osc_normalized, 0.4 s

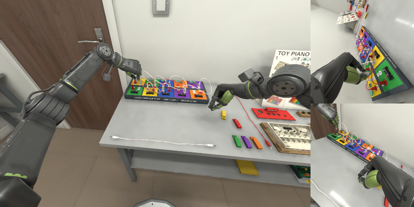R 474 -189 135, -8 36 -93, 98 22 0, 0, tips 14 38 123, 18 49 125, 7 44 68, -10 41 61, -21 40 55. L 689 172 124, 54 -1 -84, -4 100 -4, 0, tips 12 -34 126, 16 -54 126, 7 -45 63, -10 -43 56, -22 -42 51. Base. Head 6 42. Camera 106 7 464, 74 7 -67, 10 -100 0

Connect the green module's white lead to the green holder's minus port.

[0.011, 0.005, 0.002, 0.000, 0.000, 0.000, 0.99, 0.000, 0.000, 0.000, 0.000, 0.000, 0.000, 0.000, 0.000, 0.000, 0.000, 0.000, 0.000, 0.000, 0.000, 0.000, 0.057, -0.001, -0.224, 0.000, 0.000, 0.000, 0.99, -0.002, 0.026, 0.010, -0.006, -0.029, 0.015, 0.000, 0.000, 0.000, 0.000, 0.000, 0.000, 0.000, 0.000, 0.000, 0.000, 0.000, 0.000, 0.000, 0.000]
